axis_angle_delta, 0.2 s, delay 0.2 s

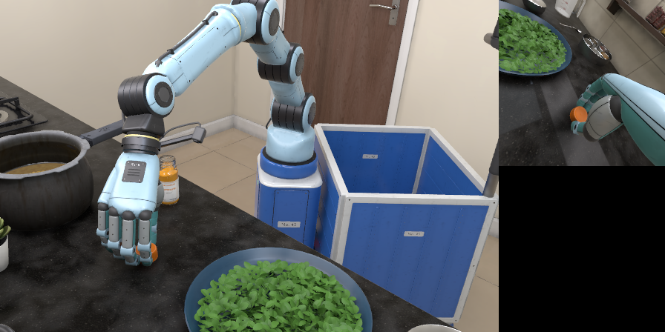R 599 813 25, 0 0 -100, 10 100 0, 31, tips 18 31 148, 25 80 149, 5 79 150, -15 74 145, -33 77 130. Camera 462 1491 541, -5 -89 -46, -100 3 4

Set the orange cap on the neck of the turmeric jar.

position: 0.0 -1.1 6.5; rotation: 0.02 -0.10 1.00 20.4; gripper: 1.6; thumb: 0.2 3.4 -1.2; index: -0.1 -1.8 -0.5; middle: 0.1 -1.5 -0.5; ring: 0.0 -0.2 0.0; little: 0.0 -0.1 0.0
